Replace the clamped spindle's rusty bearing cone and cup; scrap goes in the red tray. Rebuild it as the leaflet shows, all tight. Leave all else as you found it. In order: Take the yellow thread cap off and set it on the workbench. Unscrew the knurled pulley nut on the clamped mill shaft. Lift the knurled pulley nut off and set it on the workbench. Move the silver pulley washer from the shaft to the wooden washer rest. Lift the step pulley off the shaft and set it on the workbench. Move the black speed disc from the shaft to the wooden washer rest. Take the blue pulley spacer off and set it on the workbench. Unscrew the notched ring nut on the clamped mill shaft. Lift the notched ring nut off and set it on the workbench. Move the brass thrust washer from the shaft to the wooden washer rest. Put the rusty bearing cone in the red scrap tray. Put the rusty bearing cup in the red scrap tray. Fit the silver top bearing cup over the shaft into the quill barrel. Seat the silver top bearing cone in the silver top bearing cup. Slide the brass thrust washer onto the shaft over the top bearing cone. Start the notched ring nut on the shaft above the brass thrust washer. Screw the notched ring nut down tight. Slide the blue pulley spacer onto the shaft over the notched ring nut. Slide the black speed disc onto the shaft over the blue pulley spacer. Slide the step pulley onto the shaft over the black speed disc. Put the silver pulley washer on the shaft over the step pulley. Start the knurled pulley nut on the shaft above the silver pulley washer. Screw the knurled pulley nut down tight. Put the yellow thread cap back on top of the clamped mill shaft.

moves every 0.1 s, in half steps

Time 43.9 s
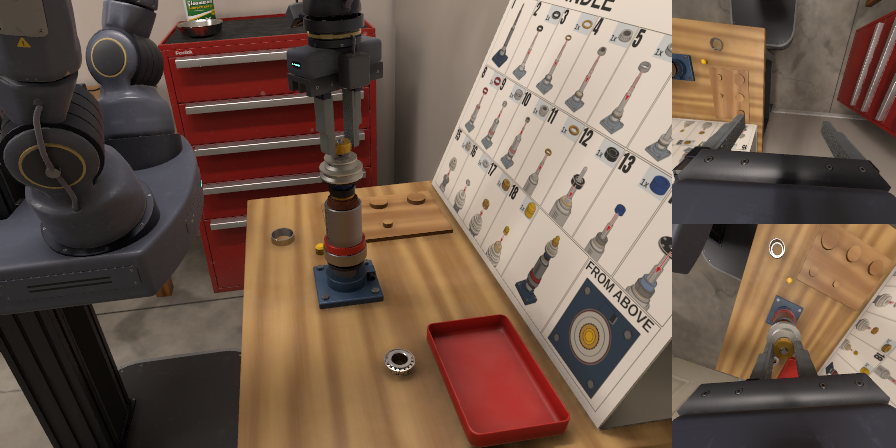C531 R497563402500600500579500561028e431473373 L493538505500600500486500599110e416474521

R496500501500398500500
R496500501500398500500
R496500501500398500500
R496498501501396502500
R496498500499400503500
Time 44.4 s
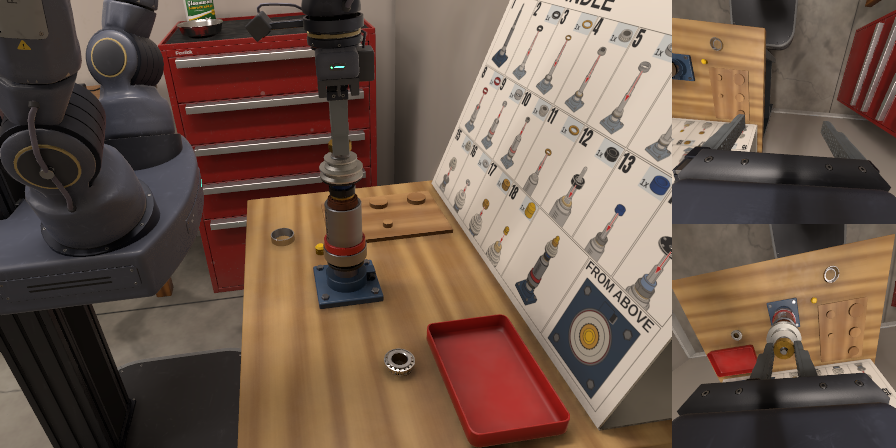C531 R498563402501600500496500600028e432474372 L493538505500600500486500599110e416474521

R496498500500400500500
R496498500500398500500
R496498500500396500500
R496498500500396500500
R496498500498398501500
